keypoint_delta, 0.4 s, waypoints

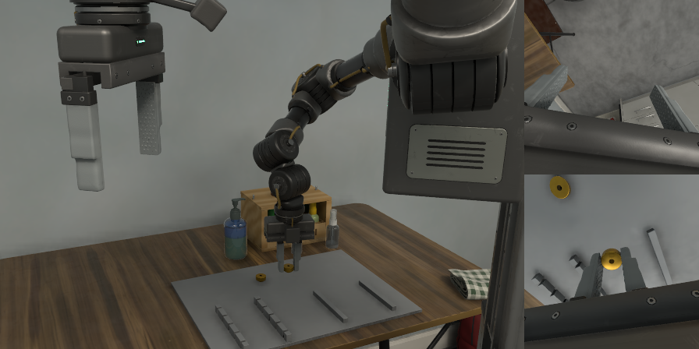R 64 601 1222, 0 100 0, 99 0 16, 25. L -129 141 512, 0 100 0, -23 0 -97, 110. Base. Camera 1441, 0 29 96, 100 0 0

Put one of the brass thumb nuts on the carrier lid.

R540462645512501488488501510 L501500501499499499499499499
